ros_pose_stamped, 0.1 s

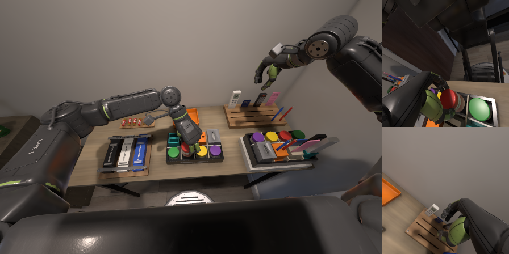R 503 -311 300, 0 0 -100, 100 10 0, 28, tips 15 26 124, 24 68 126, 7 68 126, -10 40 66, -22 40 60. L 327 -6 135, 0 2 -100, 78 62 1, 43, tips 14 -14 124, 23 -72 125, 6 -72 125, -10 -43 56, -22 -42 51. Base. Head -3 56. Camera 95 -6 621, 56 -3 -83, -6 -100 0
right_pose: {position: {x: 0.5033, y: -0.3109, z: 0.3001}, orientation: {x: -0.672, y: -0.740, z: -0.001, w: 0.000}}
right_gripper: {position: 0.0275}
right_thumb: {thumb_x: 0.0149, thumb_y: 0.0255, thumb_z: 0.1244}
right_index: {index_x: 0.0236, index_y: 0.0680, index_z: 0.1257}
right_middle: {middle_x: 0.0066, middle_y: 0.0681, middle_z: 0.1256}
right_ring: {ring_x: -0.0097, ring_y: 0.0400, ring_z: 0.0657}
right_little: {little_x: -0.0215, little_y: 0.0395, little_z: 0.0595}
left_pose: {position: {x: 0.3273, y: -0.0065, z: 0.1348}, orientation: {x: -0.436, y: -0.900, z: -0.008, w: 0.005}}
left_gripper: {position: 0.0431}
left_thumb: {thumb_x: 0.0141, thumb_y: -0.0139, thumb_z: 0.1242}
left_index: {index_x: 0.0235, index_y: -0.0717, index_z: 0.1254}
left_middle: {middle_x: 0.0056, middle_y: -0.0724, middle_z: 0.1249}
left_ring: {ring_x: -0.0104, ring_y: -0.0429, ring_z: 0.0558}
left_little: {little_x: -0.0220, little_y: -0.0420, little_z: 0.0509}
base: {forward: 0.0000, left: 0.0000, turn_left: 0.000}
head: {pan: -0.060, tilt: 0.973}

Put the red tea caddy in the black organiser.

right_pose: {position: {x: 0.5032, y: -0.3110, z: 0.3001}, orientation: {x: -0.672, y: -0.740, z: -0.001, w: 0.000}}
right_gripper: {position: 0.0272}
right_thumb: {thumb_x: 0.0151, thumb_y: 0.0258, thumb_z: 0.1240}
right_ring: {ring_x: -0.0097, ring_y: 0.0399, ring_z: 0.0657}
right_little: {little_x: -0.0213, little_y: 0.0387, little_z: 0.0590}
left_pose: {position: {x: 0.3274, y: -0.0063, z: 0.1308}, orientation: {x: -0.436, y: -0.900, z: -0.008, w: 0.004}}
left_gripper: {position: 0.0284}
left_thumb: {thumb_x: 0.0153, thumb_y: -0.0327, thumb_z: 0.1213}
left_index: {index_x: 0.0223, index_y: -0.0625, index_z: 0.1233}
left_middle: {middle_x: 0.0056, middle_y: -0.0642, middle_z: 0.1227}
left_ring: {ring_x: -0.0106, ring_y: -0.0432, ring_z: 0.0556}
left_little: {little_x: -0.0216, little_y: -0.0420, little_z: 0.0510}
head: {pan: -0.060, tilt: 0.971}
